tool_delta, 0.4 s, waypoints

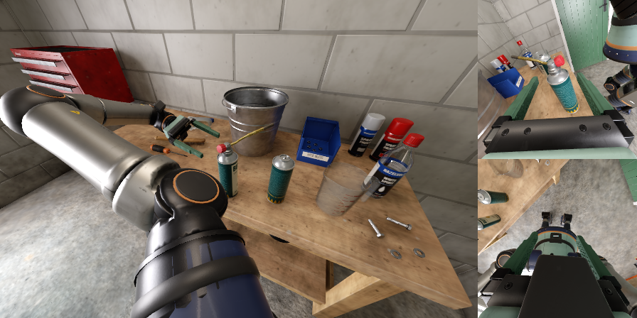R 226 15 6, 0 100 0, 36 0 -93, 80. L -97 278 414, 87 22 -44, -49 26 -83, 80. Camera 1361, 0 63 77, 100 0 0

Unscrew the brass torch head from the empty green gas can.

R500500500 L428526531531508465500
